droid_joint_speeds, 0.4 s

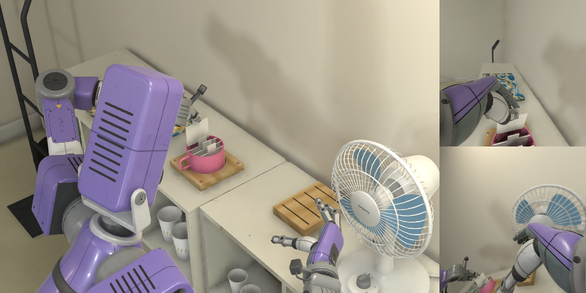R joints 42 52 10 131 -76 46 -133, 426 -132 1180, -5 98 -20, 95 10 28, 96, tips 15 -12 123, 21 106 124, 4 106 125, -13 107 122. L joints 9 110 17 122 -129 89 -24, 492 473 1071, 62 15 -77, 18 -98 -5, 0, tips 15 -41 124, 24 -54 125, 6 -54 125, -10 -43 56. Torso joints 403. Camera -196 -1050 2168, 36 73 -58, 88 -48 -5

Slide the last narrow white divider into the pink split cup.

[0.00, 0.00, 0.00, 0.00, 0.00, 0.00, 0.00, 0.00, 0.000, 0.000, 0.000, 0.000, 0.000, 0.000, 0.000, 0.000, 0.000, 0.000, 0.000, 0.000, -0.04, -0.01, -0.02, 0.01, -0.04, -0.02, 0.04, 1.00, 0.000, 0.000, 0.000, 0.000, 0.000, 0.000, 0.000, 0.000, 0.000, 0.000, 0.000, 0.000, 0.000]
